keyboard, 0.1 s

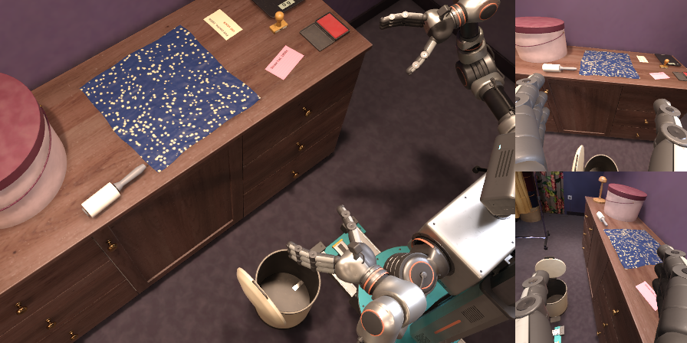R 398 1055 909, -88 32 -35, -43 -26 86, 126, tips 0 -75 145, 23 74 147, 0 74 147, -23 74 147. L 157 1064 385, -63 26 73, 76 0 65, 126, tips 0 76 145, 23 -74 147, 0 -74 147, -23 -74 147. Base. Camera 2230, 2 89 45, 100 -2 0

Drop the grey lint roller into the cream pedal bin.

B 1 0 0.5
